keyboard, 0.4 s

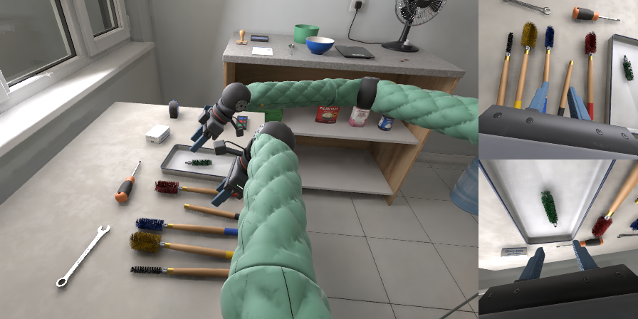R -127 481 739, -64 77 -7, 10 0 -99, 55. L -29 465 481, -54 83 10, 19 1 98, 37. Camera 577, 3 59 81, 100 -4 0

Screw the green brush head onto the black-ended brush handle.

L> d3 f2 w24 e2
